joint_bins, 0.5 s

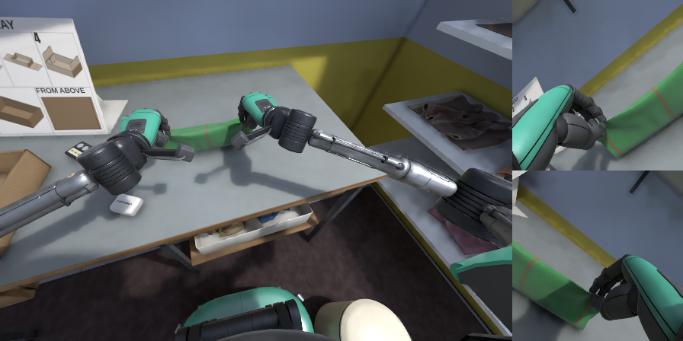R joints 55 49 -58 121 7 -54 62, 585 -88 878, 49 15 -86, 83 21 51, 0, tips 15 45 122, 21 57 125, 4 55 125, -12 51 122, -28 53 109. L joints 57 53 -63 127 0 -69 73, 562 126 876, 51 -2 -86, -86 3 -51, 0, tips 16 -44 122, 22 -57 125, 4 -54 124, -13 -52 122, -27 -53 109. Torso joints 182. Base. Head -12 42. Camera 167 -17 1220, 58 -15 -80, -20 -98 4

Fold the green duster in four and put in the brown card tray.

97 140 125 143 69 140 162 0 128 128 128 128 128 128 128 128 128 128 128 128 128 128 128 102 134 117 139 72 130 154 0 128 128 128 128 128 128 128 128 128 128 128 128 128 128 128 128 128 128 128 128 128
